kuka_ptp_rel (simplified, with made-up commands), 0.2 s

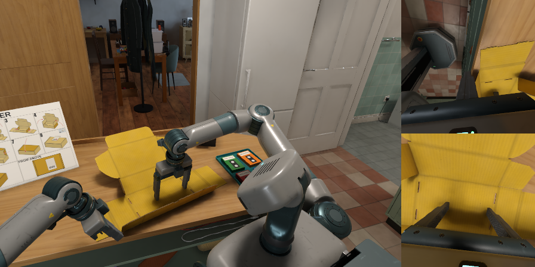R joints 110 16 -96 107 -82 83 -93, 548 17 917, 18 1 -98, 7 -100 0, 116. L joints 100 74 -79 132 -63 80 -27, 415 264 941, 3 -44 -90, 100 5 1, 0. Torso joints 542. Base. Camera -177 358 1631, 73 -47 -49, -52 -85 5

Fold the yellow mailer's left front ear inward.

R: GRIP(115.7)
L: PTP_REL {A1 -0.71, A2 -4.31, A3 -0.06, A4 -3.94, A5 -0.96, A6 -0.68, A7 0.35}
